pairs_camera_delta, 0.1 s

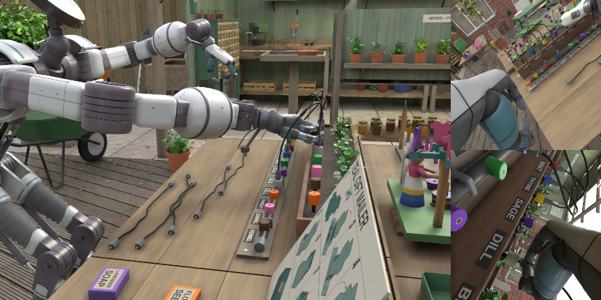R 284 -33 1329, 78 35 -51, 60 -22 77, 0, tips 24 44 133, 27 71 136, 9 56 79. L -13 -270 1857, 1 96 28, -92 -10 38, 10, tips 24 -37 133, 26 -79 135, 8 -55 93. Base. Camera 499, -1 -96 -28

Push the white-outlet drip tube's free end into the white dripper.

R: position x=+1 y=+6 z=+2 rotation rx=-0.1 ry=-0.1 rz=+0.2 thumb thumb_x=+4 thumb_y=+26 thumb_z=-16 index index_x=+6 index_y=-26 index_z=-21 middle middle_x=+0 middle_y=+0 middle_z=+0 | L: position x=+1 y=+1 z=+0 rotation rx=+0.0 ry=+0.0 rz=+0.1 thumb thumb_x=+0 thumb_y=+0 thumb_z=+0 index index_x=+0 index_y=+0 index_z=+0 middle middle_x=+0 middle_y=+0 middle_z=+0 | base forward=+0 left=+0 turn_left=+0.0
